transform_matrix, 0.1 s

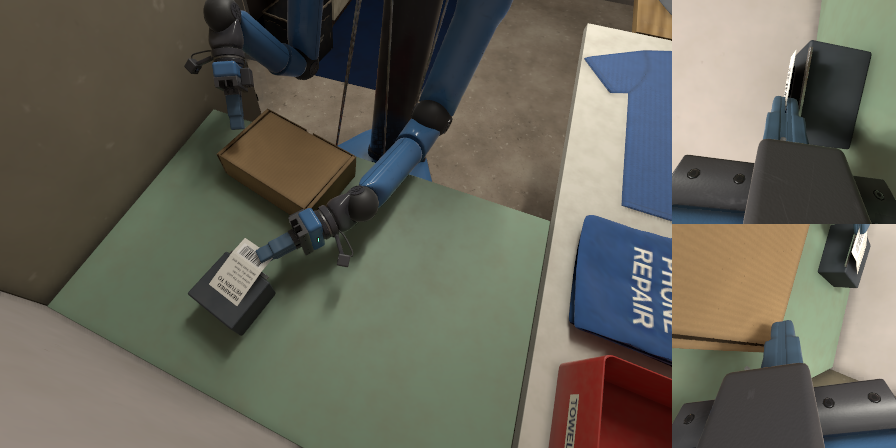R 502 -195 143, 64 38 -67, 58 33 75, 0. L 737 14 95, 83 -56 -3, -3 2 -100, 0. Base. Camera 897 267 702, -41 -23 -88, -44 90 -2
right matrix: -0.502 0.579 0.642 0.502 0.865 0.331 0.378 -0.195 0.006 0.745 -0.667 0.143; gripper: 0.000
left matrix: -0.558 -0.030 0.829 0.737 -0.830 0.018 -0.557 0.014 0.002 -0.999 -0.035 0.095; gripper: 0.000
base: 0.000 0.000 0.000

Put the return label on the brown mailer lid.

right matrix: -0.502 0.579 0.642 0.502 0.865 0.331 0.378 -0.195 0.006 0.745 -0.667 0.142; gripper: 0.001
left matrix: -0.557 -0.030 0.830 0.736 -0.830 0.017 -0.557 0.014 0.003 -0.999 -0.034 0.099
